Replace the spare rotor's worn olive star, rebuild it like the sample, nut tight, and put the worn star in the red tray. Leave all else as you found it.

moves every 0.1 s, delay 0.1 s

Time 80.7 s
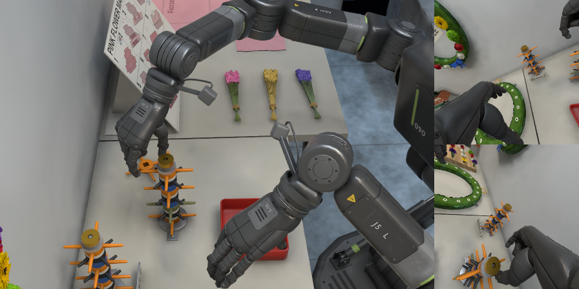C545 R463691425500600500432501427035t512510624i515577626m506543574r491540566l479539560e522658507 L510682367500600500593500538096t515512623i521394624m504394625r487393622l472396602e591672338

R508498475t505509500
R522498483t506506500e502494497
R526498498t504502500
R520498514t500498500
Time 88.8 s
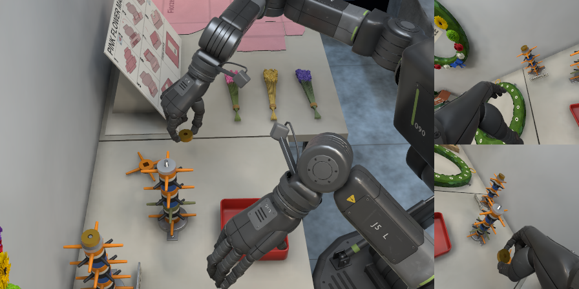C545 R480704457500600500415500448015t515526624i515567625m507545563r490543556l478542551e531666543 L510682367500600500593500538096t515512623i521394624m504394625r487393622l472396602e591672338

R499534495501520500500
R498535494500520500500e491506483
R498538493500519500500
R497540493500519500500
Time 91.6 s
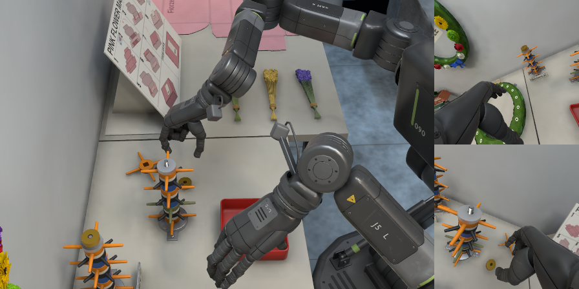C545 R478710453496599484402500521032t515514624i515579626m507543574r490541564l478539558e526668533 L510682367500600500593500538096t515512623i521394624m504394625r487393622l472396602e591672338

R501462493491515503500e499485490
R500463488490515504500r500499501e498483485
R499466484491515504500
R497472477491516505500
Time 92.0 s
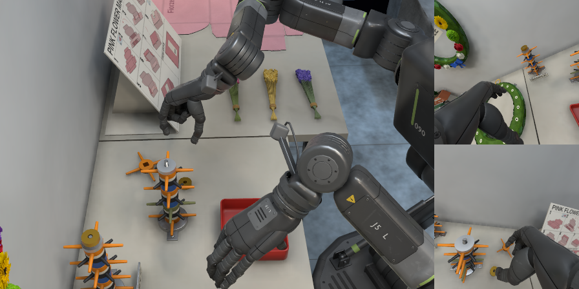C545 R478694450487595472409500542032t515514624i515579626m507543574r490541565l478540559e525662529 L510682367500600500593500538096t515512623i521394624m504394625r487393622l472396602e591672338

R495478469492515505500
R494490461492515506500
R493502459493513506500
R495510467495510505500
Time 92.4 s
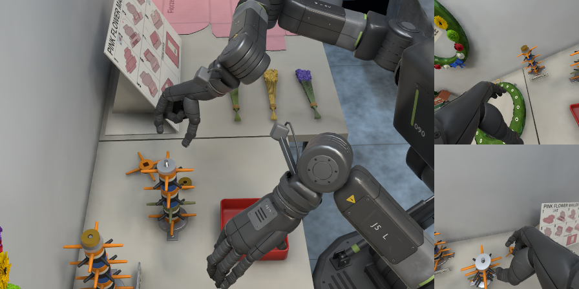C545 R475686438474590465420500560032t515514624i515579626m507543574r490540566l478540559e523658516 L510682367500600500593500538096t515512623i521394624m504394625r487393622l472396602e590672338

R496512479496507503500
R499515491
R500519498499501501500e499506498
R501518501e499506501
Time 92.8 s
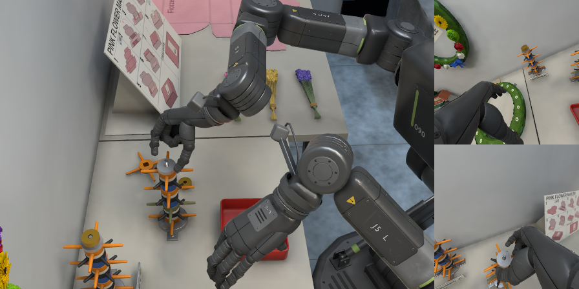C545 R473691428466587464427501569032t515514624i515579626m507543574r490540566l478540559e521661505 L510682367500600500593500538096t515512623i521394624m504394625r487393622l472396602e591672337

R501515502
R501509501
hold
hold
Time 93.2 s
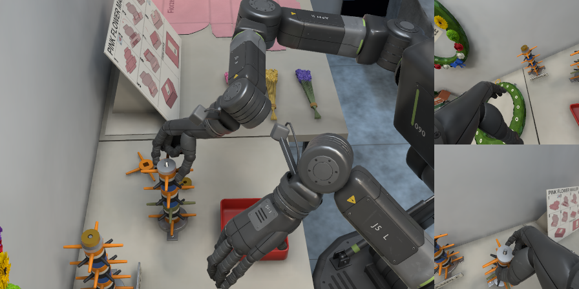C545 R473697428466587464427500569032t515514624i515579626m507543574r490540566l478540559e521663505 L510682367500600500593500538096t515512623i521394624m504394625r487393622l472396602e591672337

hold
R502499501t500506500i500494500
Rt500511500i500489500
Rt500512500i500488500
Rt500510500i500494500
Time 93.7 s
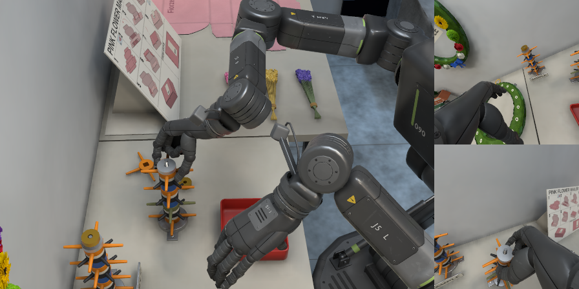C545 R473698428466587464427500569022t515521625i515572626m507543574r490540566l478540559e521663505 L510682367500600500593500538096t515512623i521394624m504394625r487393622l472396602e591672337

Rt500500499i500497499
Rt501503499i501493498m500500498r500500499l500500499
Rt501508498i502488497m500500497r500500497l501500497
R501497500t501509498m500500497
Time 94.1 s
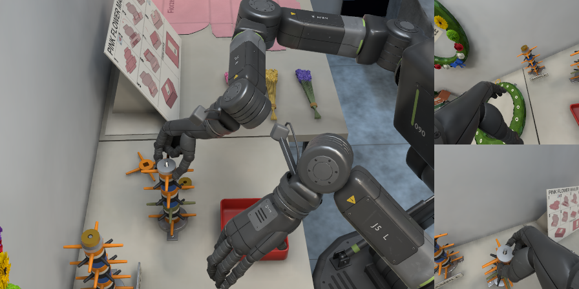C545 R473698428466587464427500569019t515523624i515570625m507543573r490540565l478540559e521663505 L510682367500600500593500538096t515512623i521394624m504394625r487393622l472396602e591672337

R502488500t500511498i501488498m500500497r500500497
R502477500m500500497r500500497l500500498
R502470500i501488497m500500497l500500498
R502470501t501510498m500500497r500500497l500501498
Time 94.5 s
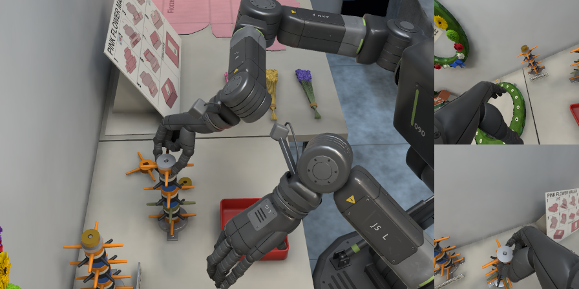C545 R473692428466587464427500569018t515524624i515570626m507543569r490540561l479540555e521662505 L510682367500600500593500538096t515512623i521394624m504394625r487393622l472396602e591672337

R502479504m500500497r500501497l500501498
R504490510
R508501522t501511498m500500497r500501498l500501498e501500521
R512508534e502503534
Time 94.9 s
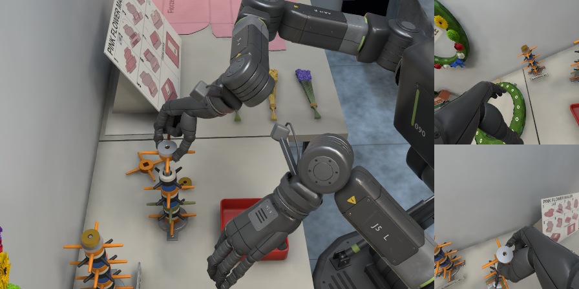C545 R475686432466587464427500569018t515523624i515569625m507543566r490541558l478541553e522658508 L510682367500600500593500538096t515512623i521394624m504394625r487393622l472396602e591672337

R516515544i501489498m500501498r500501498l500501498
R516522547
R514529545
R512535541m500501499r499502499
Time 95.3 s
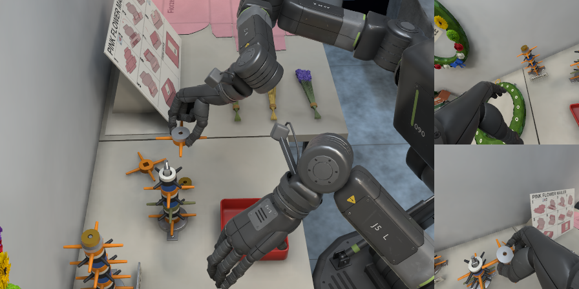C545 R480693448465586463427500569018t515523624i515569625m507544564r490541556l478542551e523662522 L510682367500600500593500538096t515512623i521394624m504394625r487393622l472396602e591672337

R508541535e510521535
R503545531e511519531
R500547529
R500547528
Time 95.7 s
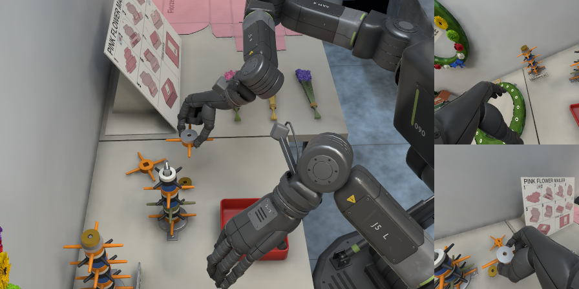C545 R482710462466586463427500569019t515523624i515569625m507545563r490543556l478542551e528670538 L510682367500600500593500538096t515512623i521394624m504394625r487393622l472396602e591672338

R502546529
R504544528
R504538520e510513515
R503532510e504509506
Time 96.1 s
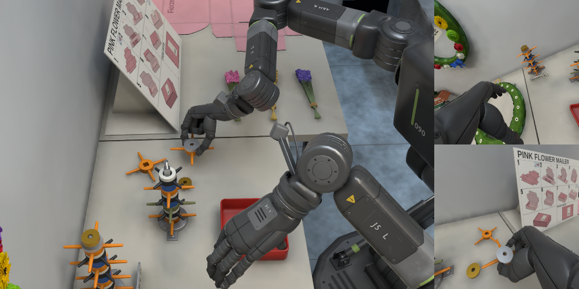C545 R483729473466587463427500569019t515523624i515569625m507545563r490543556l478542551e533679549 L510682367500600500593500538096t515512623i521394624m504394625r487393622l472396602e591672338

R502522503
R501513501
R501505500
hold
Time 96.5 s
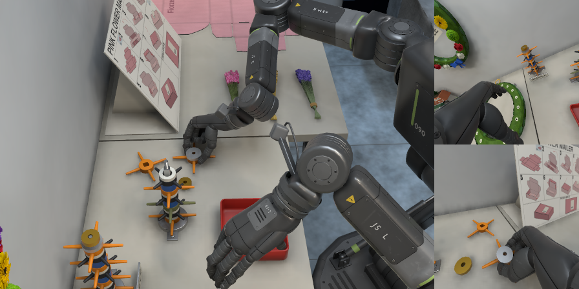C545 R483738475466587464427500569019t515523624i515569625m507545563r490543556l478542551e534682550 L510682367500600500593500538096t515512623i521394624m504394625r487393622l472396602e591672338

hold
R501499499
hold
R501499498
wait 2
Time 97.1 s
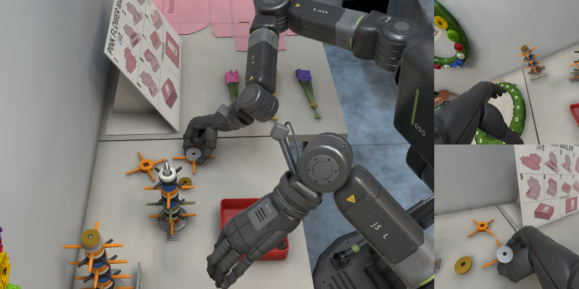C545 R483738475466587463427500569019t515523624i515569625m507545563r490543556l478542551e534682550 L510682367500600500593500538096t515512623i521394624m504394625r487393622l472396602e591672338

hold
Rt501506499i501494499
R500498500t499500500i500499500
Rt500499500i500501500
Rt500498500i500502500
Rt500498500i500502500
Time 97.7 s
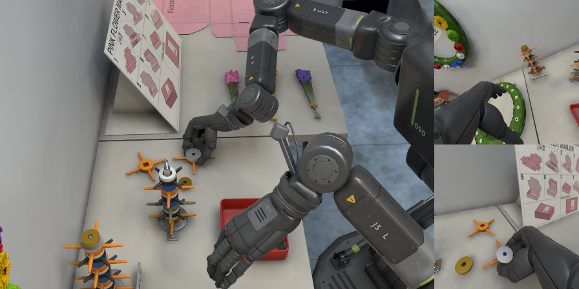C545 R483738475466587464427500569021t515521625i515570626m507545563r490543556l478542551e534682550 L510682367500600500593500538096t515512623i521394624m504394625r487393622l472396602e591672338

Rt500497500i500503500
R501497500t500495500i500506500m500499504r500498504l500499503
R502494500m500500506r500499504
R502485499m500500506r500498507l501498506
R501474498500498500500t500499500m499500506l500499503
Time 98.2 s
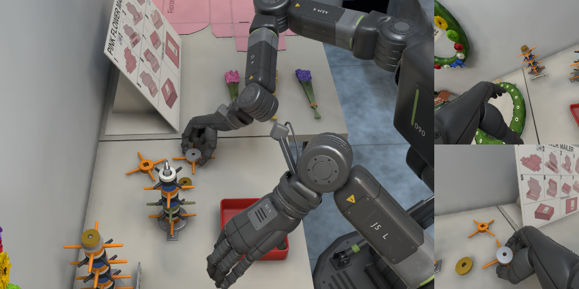C545 R483737475466587463427500569028t515517625i515576626m507544566r490542559l478541553e534682550 L510682367500600500593500538096t515512623i521394624m504394625r487393622l472396602e591672338

R498461494500493500500m499499505r500500504l500500503
R496453488500488500500m500499504r500500502l500500502e503481505
R492452480500484500500r500500502e500480500
R488457474501482500500e496483494
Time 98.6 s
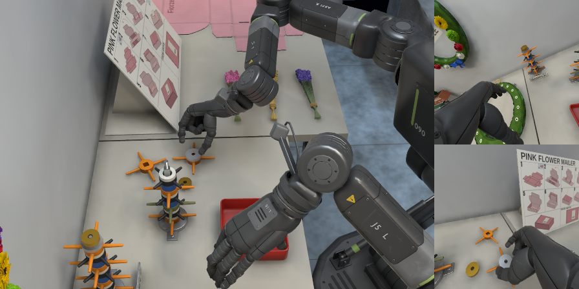C545 R482724472469587461422500562030t515516625i515577626m506544573r490541564l478540557e535677552 L510682367500600500593500538096t515512623i521394624m504394625r487393622l472396602e591672338

R488464469500481500500m500500501r500500502l501500501e493487488
R489469466500481500500r500499501
R491473463500481501500
R492476462500481501500l500499501
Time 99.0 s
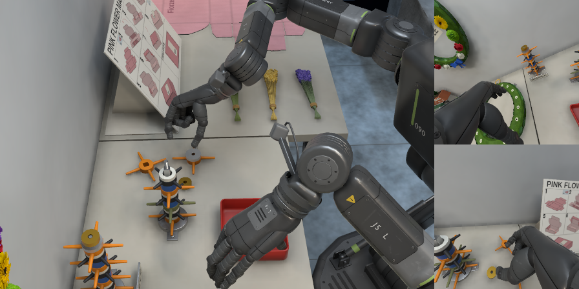C545 R477709460481587454408501539030t515516625i515577626m506543574r490541566l478540559e533671548 L510682367500600500593500538096t515512623i521394624m504394625r487393622l472396602e591672338

R493478459499481500500
R493479456499481500500
R493480454500483501500e487491469
R494482456500485501500e488490467
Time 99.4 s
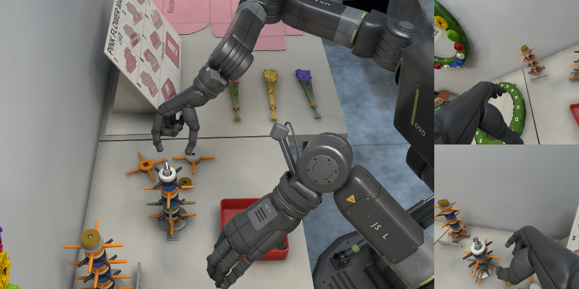C545 R474700443494587451401501514030t515516625i515577626m506543574r490540566l478539559e528668538 L510682367500600500593500538096t515512623i521394624m504394625r487393622l472396602e591672338

R497488467500490500500
R499496480500494500500
R500506491
R500514498
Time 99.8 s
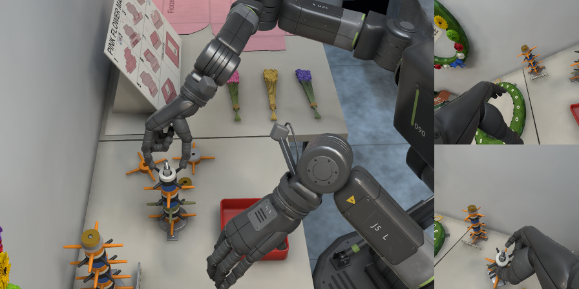C545 R473695429502587451400501497030t515516625i515577626m506543574r490540566l478539560e524666527 L510682367500600500593500538096t515512623i521394624m504394625r487393622l472396602e591672338

R500517501
R501515501
R501509500
hold
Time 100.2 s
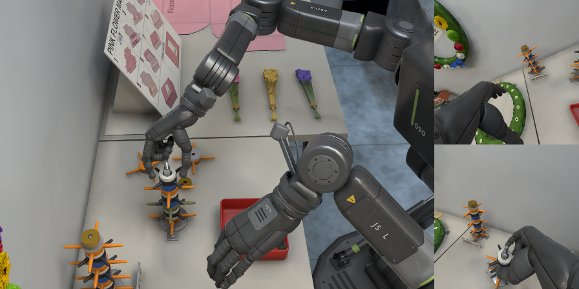C545 R472702428502587451400500497030t515516625i515577626m506543574r490540566l478539560e524669527 L510682367500600500593500538096t515512623i521394624m504394625r487393622l472396602e591672337

hold
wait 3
R502498502
hold
hold
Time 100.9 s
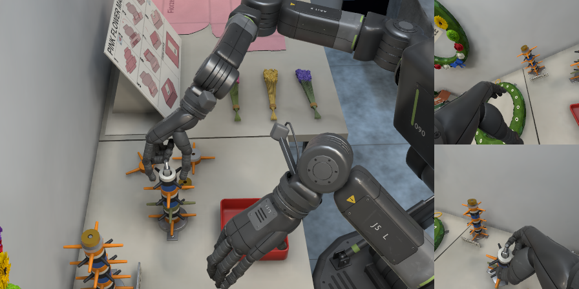C545 R472703428502587451400500497030t515516625i515577626m506543574r490540566l478539560e524669527 L510682367500600500593500538096t515512623i521394624m504394625r487393622l472396602e591672337

R501499500
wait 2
Rt500506500i500494500
R501499500499500500500t500512500i500488500
Rt500512500i500488500
Rt501504499i501495499
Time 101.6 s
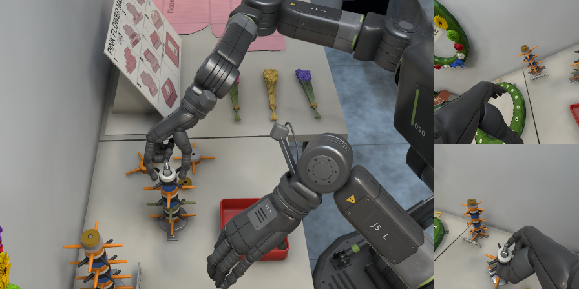C545 R472703428502587450400500497022t515521625i515572626m506543574r490540566l478539560e524669528 L510682367500600500593500538096t515512623i521394624m504394625r487393622l472396602e591672338

Rt501507498i501492498m500500498r500501498l501501498
R501497500t501511497i502488496m500500497r500500497
R501488500i501489497l501501497
R502476500t500512497i501488497m500500497r500500497
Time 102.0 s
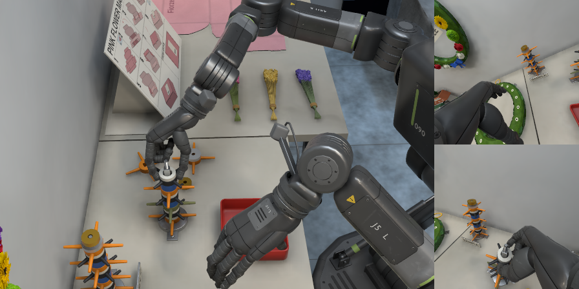C545 R472703428502586450400500497018t515524624i515569625m506544573r490540564l479540558e524669528 L510682367500600500593500538096t515512623i521394624m504394625r487393622l472396602e591672338

R502465500m500500497r500500497l501500498e501484496
R501461500t501512498m500500497l500500498e501482494
R501467500t501511498m500500497r500500497l500500498e501486495
R499479501e500492495
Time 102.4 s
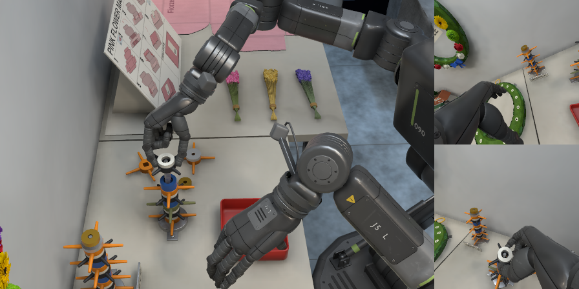C545 R472691428502586450400500497017t515524624i515569625m507544569r490540561l479540555e524664527 L510682367500600500593500538096t515512623i521394624m504394625r487393622l472396602e591672338

R490491504m500500497r500501497l500501498e500498498
R478497508e499501497
R467506513m500500497r500501498l500501498
R460514516500500501500
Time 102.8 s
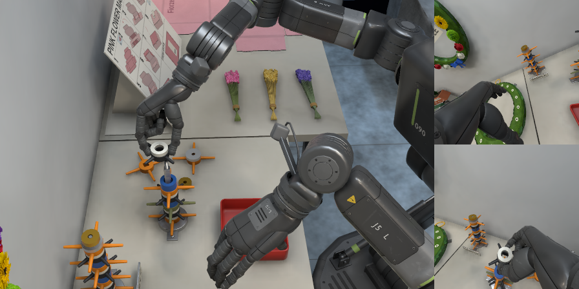C545 R468686430502586450400501497017t515524624i515569625m507544566r490541558l478541553e524662526 L510682367500600500593500538096t515512623i521394624m504394625r487393622l472396602e591672338

R461527515
R467537512m500501498r500501499l500501499
R478545508
R485549505e497521497
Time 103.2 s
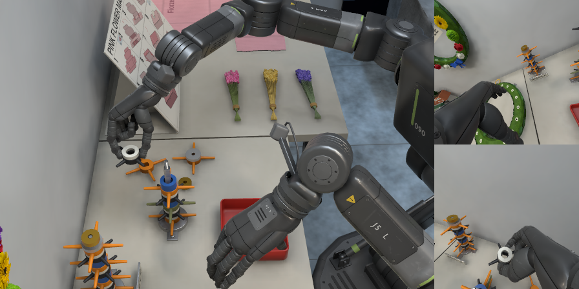C545 R452696436502587450400500497017t515524624i514569625m507544564r490541557l478541552e523669524 L510682367500600500593500538096t515512623i521394624m504394625r487393622l472396602e591672338

R488551503r499501499e498521496
R488551503e498522494
R487550504
R487549505
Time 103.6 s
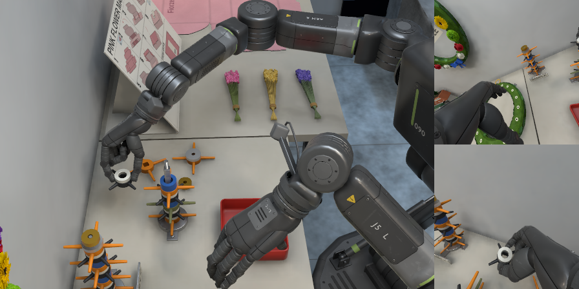C545 R446717437502586450400500497018t515524624i514569625m507545562r490542556l478542551e522677523 L510682367500600500593500538096t515512623i521394624m504394625r487393622l472396602e591672337

R491539504
R496530502
R500520500
R501513500
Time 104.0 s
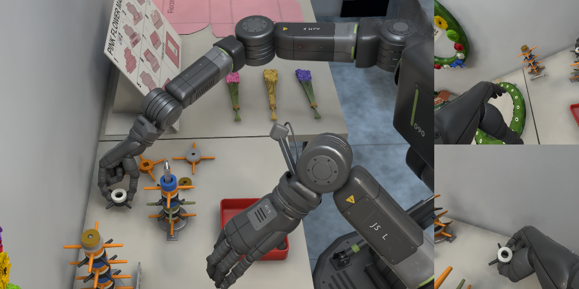C545 R442734439502586450400500497018t515524624i514569625m507545562r489542556l478542551e522686520 L510682367500600500593500538096t515512623i521394624m504394625r487393622l472396602e591672337

hold
R501501500
R501499500
hold
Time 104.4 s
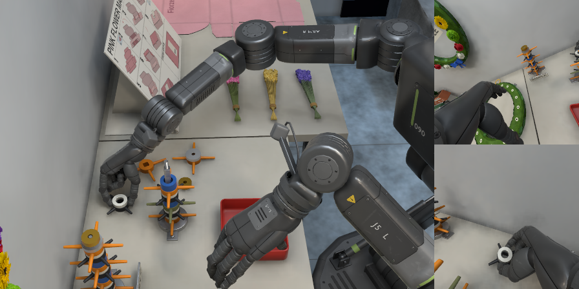C545 R442738439501586450400500497018t515524624i514569625m507545562r489542556l478542551e522688520 L510682367500600500593500538096t515512623i521394624m504394625r487393622l472396602e591672337

hold
R501498500t500509498i501491498
Rt500503500i500497500
Rt500499500i500501500
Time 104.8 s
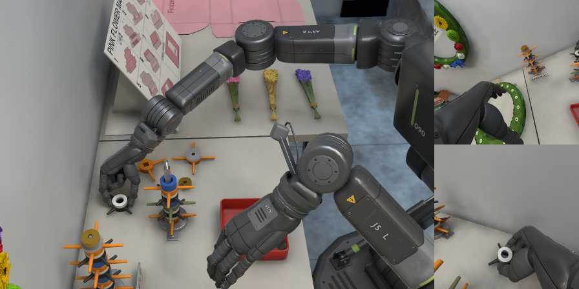C545 R442738439501586450400500497018t515524624i514569625m507545562r489542556l478542551e522688520 L510682367500600500593500538096t515512623i521394624m504394625r487393622l472396602e591672337

Rt500499500i500501500
R501497500t500498500i500502500
R501494500t500498500i500502500
R502486500t500494500i500506500m500500502r500499501l500499501
R502479500m500499506r501497503l500500503e499488500
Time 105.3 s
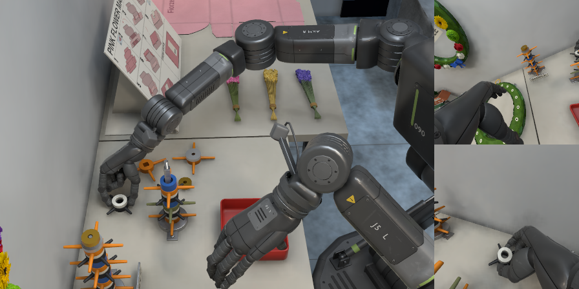C545 R442737439501586450400500497022t515521624i514571626m507545562r489542556l478542551e522688520 L510682367500600500593500538096t515512623i521394624m504394625r487393622l472396602e591672337

R500473498500502500500m500498507r500498506l500499504
R499471495500505500500i501502500m500499507r500499505l501498506
R500462490500510500500m500500506l501497504
R503454487500514500500r500500502l501499502
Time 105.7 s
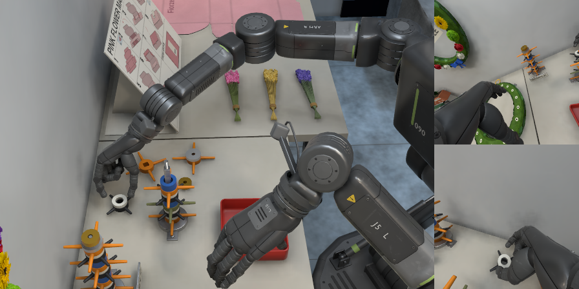C545 R441728438500586450400500500028t514516624i514577625m507543569r490540561l478541555e521682519 L510682367500600500593500538096t515512623i521394624m504394625r487393622l472396602e591672337

R508449485500517500500r500500502l500500502
R512453485500518500500m500500501e498472482
R517455485500519500500r500500502
R522459485500519500500r500500502l501500501
